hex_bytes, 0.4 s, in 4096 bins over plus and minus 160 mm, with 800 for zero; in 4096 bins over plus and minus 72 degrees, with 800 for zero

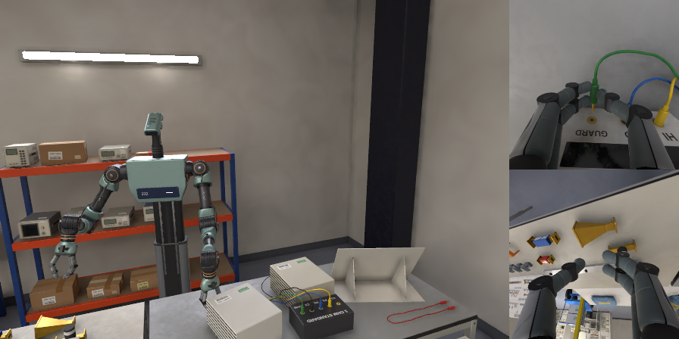R -887 709 1246, -8 92 -39, 99 12 7, 25, tips 0 -22 146, 12 20 147, -12 20 147. L -223 888 1264, 0 100 0, 82 0 57, 5, tips 0 11 145, 12 -11 146, -12 -11 146. Base. Camera 939, 0 19 98, 100 2 0

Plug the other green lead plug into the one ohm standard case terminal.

800800800800800800CD480080080080080080080080080079D7F77FE800800800FFF800800800800800800800800800800800800
